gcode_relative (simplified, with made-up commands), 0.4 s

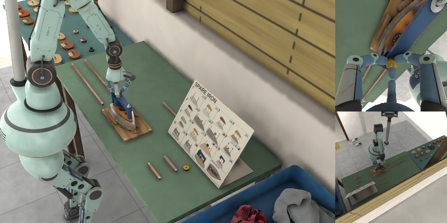R 281 -73 124, 0 0 -100, -100 -2 0, 20, tips 0 -17 131, 17 7 132, -14 11 132. Base. Camera -293 -1497 1246, 40 67 -63, 86 -51 0

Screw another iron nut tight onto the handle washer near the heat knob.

G91 G1 X0.1 Y-0.1 Z0.7 A0.0 B0.0 C0.0 S18.4
M100 (thumb) 0.0 -10.6 6.0
M100 (index) 18.8 4.2 11.1
M100 (middle) -11.8 11.3 10.1
